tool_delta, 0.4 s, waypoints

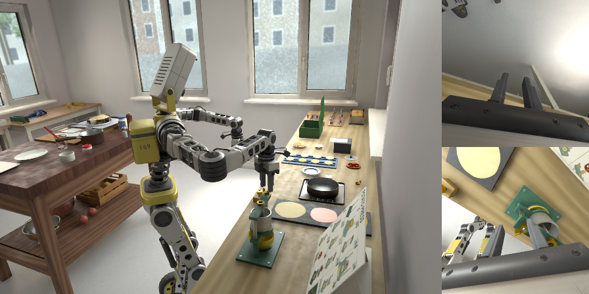R 148 581 1086, 0 100 1, 42 1 -91, 43. L 59 680 1663, 0 100 0, 27 0 96, 28. Base. Camera 807, -2 35 94, 100 6 0

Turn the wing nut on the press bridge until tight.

R462490501499500477501 L500500500 B500500500
